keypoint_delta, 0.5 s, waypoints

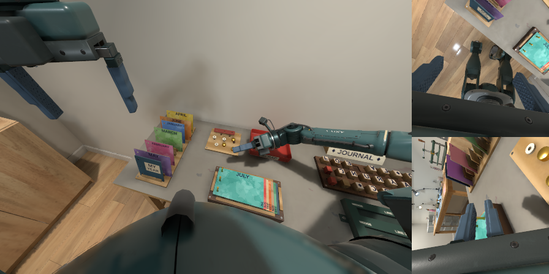R 118 425 334, -93 37 -5, 29 78 55, 15. L -184 128 189, 0 100 0, 99 0 14, 110. Base. Head -8 47. Camera 528, 0 73 69, 100 0 0

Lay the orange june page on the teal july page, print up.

R377484594507526529507494554 L500500500 B500500500
